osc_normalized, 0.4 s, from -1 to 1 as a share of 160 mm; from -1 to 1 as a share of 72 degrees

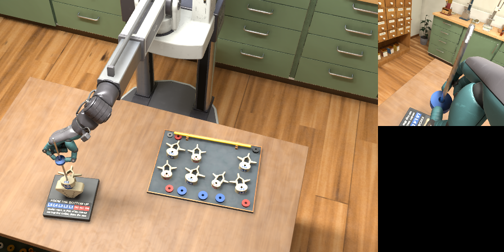R 856 -60 248, 43 1 -90, 18 -98 7, 10, tips 17 26 105, 18 68 105, 7 34 77, -8 30 70, -17 31 62. Base. Camera 1570 564 1615, -58 -15 -80, -29 96 3

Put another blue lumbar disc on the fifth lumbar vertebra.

[0.002, 0.004, -0.504, 0.000, 0.000, 0.000, 1.00, 0.000, 0.000, 0.000, 0.000, 0.000, 0.000, 0.000, 0.000, 0.000, 0.000, 0.000, 0.000, 0.000, 0.000, 0.000, 0.000, 0.000, 0.000]
